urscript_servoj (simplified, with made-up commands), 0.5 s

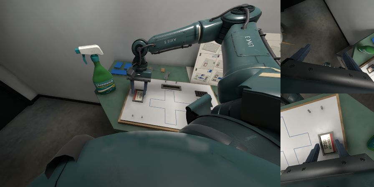R joints 111 53 -118 114 -67 73 93, 376 -201 54, -19 17 -97, 65 76 0, 52. L joints 140 68 -99 120 -80 99 -122, 397 302 309, 46 7 -88, 14 -99 -1, 105. Torso joints 306. Base. Head -31 49. Camera 96 -40 418, 56 -34 -76, -52 -86 0
right: servoj([1.9383, 0.9262, -2.0679, 1.9852, -1.1779, 1.2816, 1.6255])
right: rq_move(135)
left: servoj([2.4372, 1.1867, -1.7284, 2.0887, -1.3906, 1.7294, -2.1269])
left: rq_move(12)
set_torso([0.306])
set_base([0.000, 0.000, 0.0000])
set_head([-0.5436, 0.8635])

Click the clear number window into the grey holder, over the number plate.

right: servoj([1.9619, 0.9285, -2.0491, 1.9848, -1.1529, 1.3132, 1.6288])
set_base([0.000, 0.000, -0.0001])
